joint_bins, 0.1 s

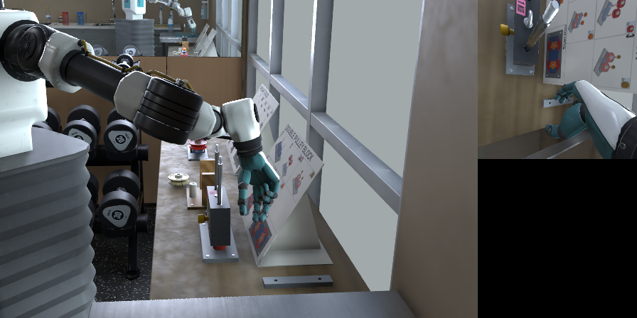R joints -23 80 120 55 -75 24, 309 -474 165, -47 -28 -83, 87 3 -50, 56, tips 15 12 125, 23 82 126, 6 82 125, -10 40 67, -21 39 60. Torso joints 448. Base. Camera -640 -1180 661, 75 59 -30, 62 -78 2

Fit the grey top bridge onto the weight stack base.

132 129 118 144 130 103 148 128 128 128 128 128 128 128 128 128 128 128 128 128 128 128 128 128 128 128
